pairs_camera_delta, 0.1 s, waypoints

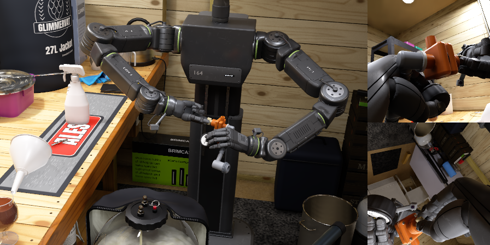R 75 -4 1572, 87 27 -41, 40 8 91, 0, tips 14 31 104, 19 43 106, 7 43 105, -9 36 47, -18 35 43. L 81 53 1545, -94 17 31, 35 55 75, 14, tips 17 -24 104, 16 -51 106, 4 -50 104, -10 -46 101, -23 -47 92. Camera 1762, 3 -90 -43

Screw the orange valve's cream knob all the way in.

R: position x=+0 y=+0 z=-1 rotation rx=+1.1 ry=+0.3 rz=-0.4 thumb thumb_x=+0 thumb_y=-1 thumb_z=+0 index index_x=+2 index_y=+1 index_z=+0 middle middle_x=-1 middle_y=+1 middle_z=+0 ring ring_x=+1 ring_y=-1 ring_z=+1 little little_x=+1 little_y=-1 little_z=+1 | L: position x=-1 y=+0 z=+0 rotation rx=-0.9 ry=-0.5 rz=-0.4 grip=-13 thumb thumb_x=+0 thumb_y=-34 thumb_z=-17 index index_x=+1 index_y=+23 index_z=-11 middle middle_x=+0 middle_y=+2 middle_z=+0 ring ring_x=+1 ring_y=+4 ring_z=-2 little little_x=+0 little_y=-1 little_z=+0
